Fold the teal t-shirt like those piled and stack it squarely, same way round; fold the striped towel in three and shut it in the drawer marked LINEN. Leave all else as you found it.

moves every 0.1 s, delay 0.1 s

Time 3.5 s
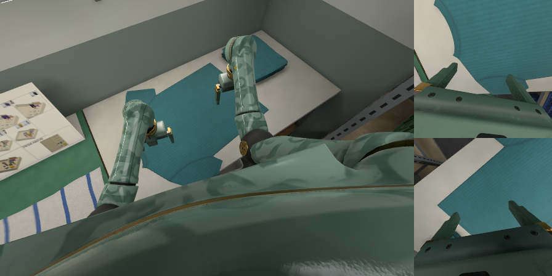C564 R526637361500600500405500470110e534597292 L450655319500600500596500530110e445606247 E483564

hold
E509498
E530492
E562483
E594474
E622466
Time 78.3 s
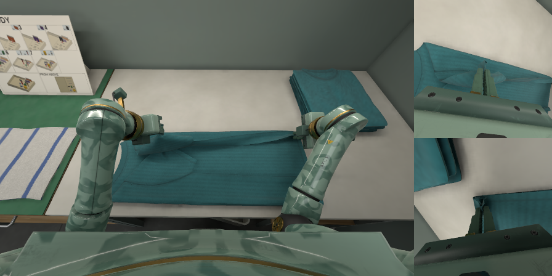C558 R585632335500591542499542409005e551609254 L463607331523584550596474500004e432609255 E500558

L500480532
L500486526
L500491521
L500496514
L500499509
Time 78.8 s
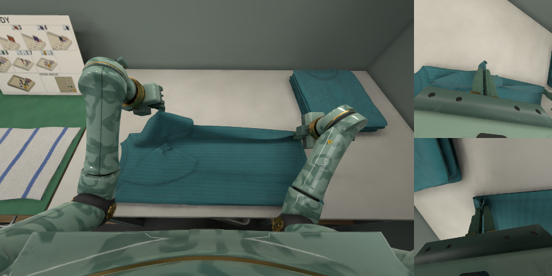C558 R585632335500591542499542409005e551609254 L463600346523584550596474500004e434603269 E500558

L500501502
L500503496
L500509487
L499515479
L499519475
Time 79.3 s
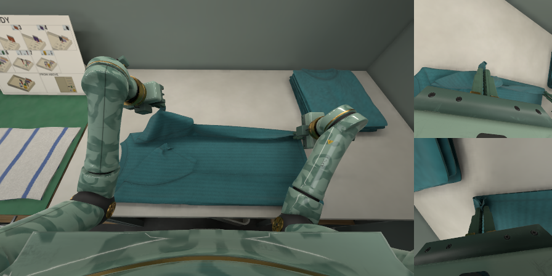C558 R585632335500591542499542409005e551609254 L463602345523584550596474500004e433605266 E500558

L500520473
L500521474
L499520477
L500518479
L500517481
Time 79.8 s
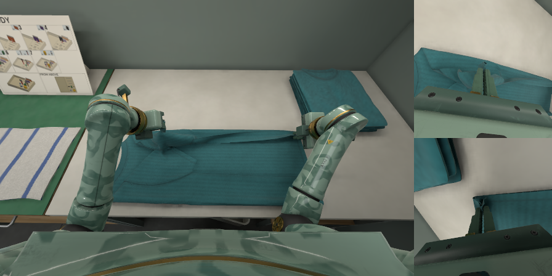C558 R585632335500591542499542409005e551609254 L463614330523583550596474500004e428611246 E500558

L500517483
L499517484
L499516485
L500515487
L500514488
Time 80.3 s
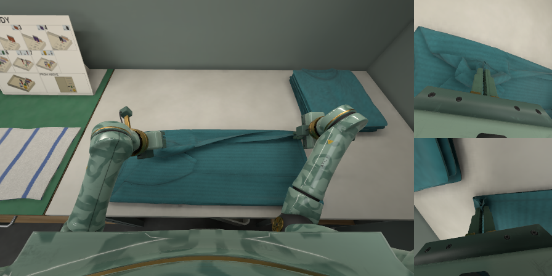C558 R585632335500591542499542409005e551609254 L463623321523583550596474500004e424611234 E500558

L500514488
L500512489
L500510491
L500506495
hold
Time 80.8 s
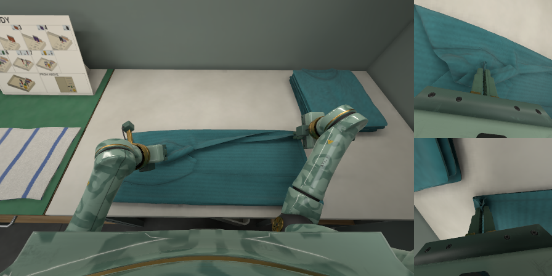C558 R585632335500591542499542409005e551609254 L463630316523583550596474500004e422611228 E500558

hold
hold
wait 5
R501500497e504502496 L499500496
R501500494e507503493 L499501493
R500499493 L499501493
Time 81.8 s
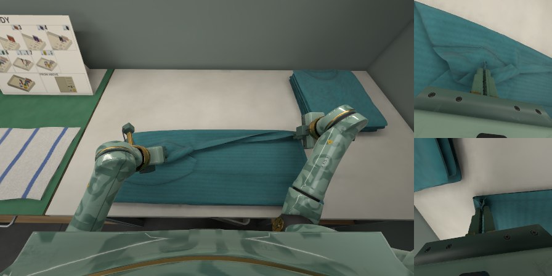C558 R585632334500591542499542409005e552609253 L463630315523584550596474500004e421610226 E500558

R499498494500500500525 L499500494500500500540
R499499495499500500500 L499500495500500500540
R500499496498500500500 L500500496500500500524
R501499496497500500500 L500500497
R501499496497500500500 L500500497
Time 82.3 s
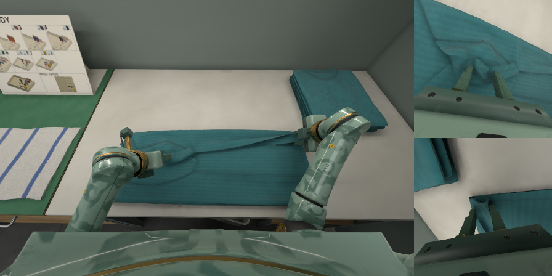C558 R585631331501591540499541409030e554610251 L463631312523583550596474500045e420610223 E500558

R500498497497500500500
R500498497497500500500
R500498499496500500500 L500499500
R500497500495500500500 L500498501
R500497500495500501500 L500496502
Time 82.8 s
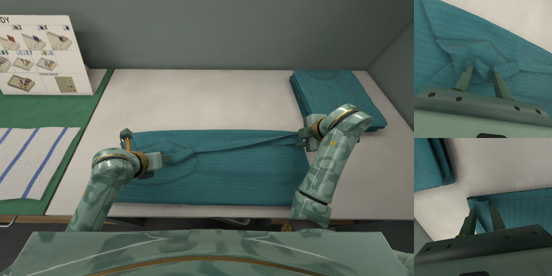C558 R585631330501594535499535406030e557610252 L462631311523584550596474500045e420610223 E500558

R500497501495500500500 L500494503
R500497502495500500500 L500493504
R500496503495499501500 L500492505
R500495505495499501500 L500490507
R500496505495500500500 L500489507
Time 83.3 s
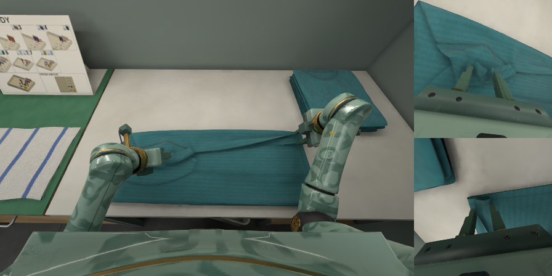C558 R585629331500597525500525403030e566609257 L463627314523583550596474500045e422611227 E500558

R500495506495500500500 L500489508
R500495506495500500500 L500488509
R500495508495500500500 L500486511
R500495508496500500500 L501487511
R500496505498500500500 L500492506
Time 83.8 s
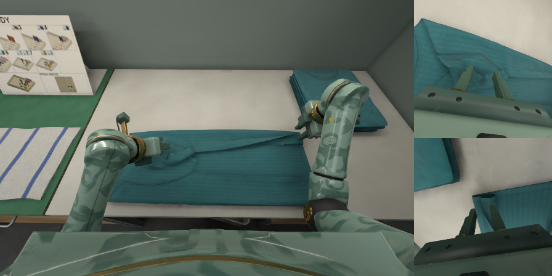C558 R585627334500599516500516401030e572606263 L462621318523583550596473500045e424611234 E500558

R500498501
hold
hold
R499500502500500500483 L503502508498500503525
R498500505 L505504516496501507500
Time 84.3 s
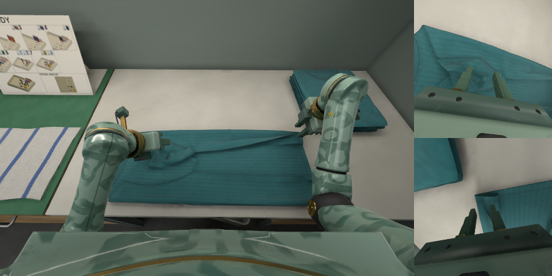C558 R585626335500599514500514401030e574605265 L463619320523584550596474500045e425611236 E500558

R498501507 L506504517496501508500
R498501506 L505504515496500508500
R498501504501500501500 L504505512496501508500
R499502504 L504506510496501508500
R499503504 L503507507496501508500
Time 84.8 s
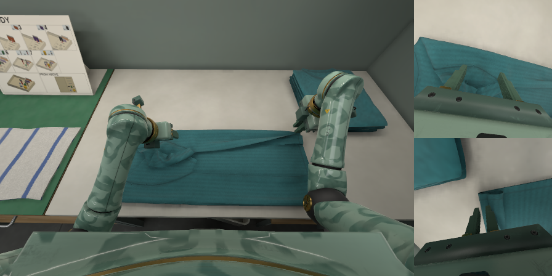C558 R584627339499599515500515401013e570604268 L465622329510590542599489500070e434610251 E500558

R499503503 L501507505497501508500
R499503502 L500508502498500506500
R499502501501500500500 L500509500498500503500
R499503500 L500511498
R499505500 L499513497500500501500
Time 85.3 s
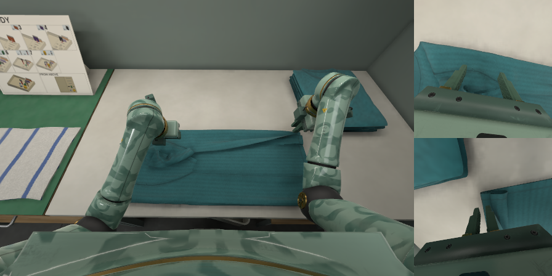C558 R583629340499599515500515401013e568604268 L466627331501593537600500499070e435610253 E500558

R500507499 L499513496
R500508499 L500510495
R500508499 L500506494
R500507498 L500503493
R500504498 L500501490
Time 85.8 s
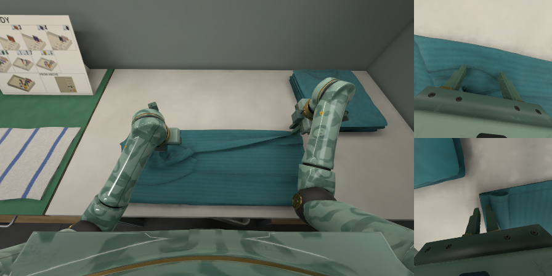C558 R583633340499599515499515401013e564604267 L466633328500593537600501500070e432610250 E500558

R500502498 L500500487
R500501497 L500500485
R500500496 L500500484
R500500495e504502495 L499500482
R500500494 L500500482
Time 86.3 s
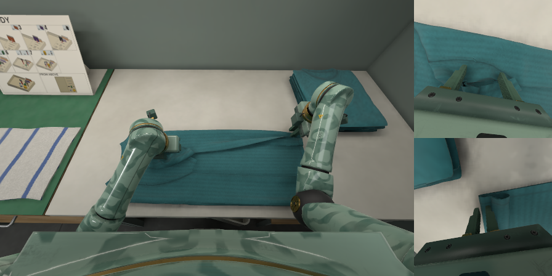C558 R583634339499599515499515401013e564605266 L466633322500593538600500499070e432612244 E500558

R500500493 L500500483
R500500493 L500500483
R500500493 L500500484499500500500e497501488
R500500493 L499500484498500500500e499501490
R500500493 L499501483497500500500e503501489
